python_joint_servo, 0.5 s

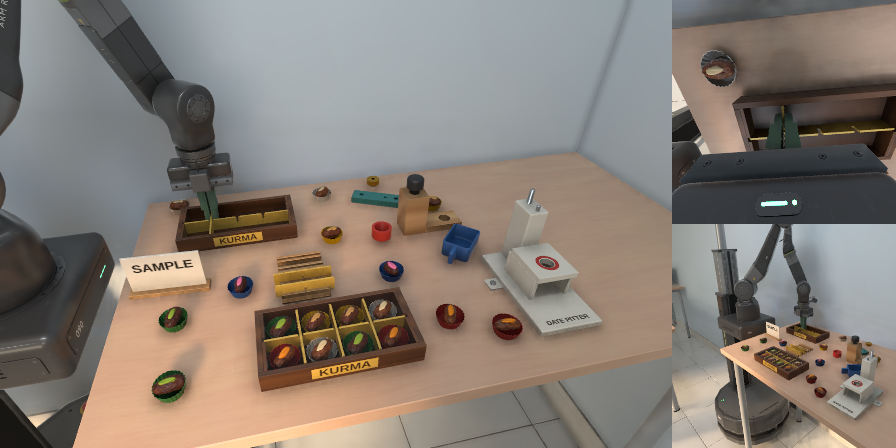R joints -43 40 116 0 23 -47, 352 182 830, 0 0 -100, 100 1 0, 2. Torso joints 464. Base. Camera 475 -540 1286, 15 80 -58, 98 -20 -2
arm.servo_j([-0.747, 0.705, 2.030, -0.005, 0.408, -0.824])
arm.gripper.move(0.002)
torso.move(0.464)
base.move(0.000, 0.000, 0.000)

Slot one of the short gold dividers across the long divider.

arm.servo_j([-0.748, 0.705, 2.030, -0.006, 0.409, -0.827])
arm.gripper.move(0.016)
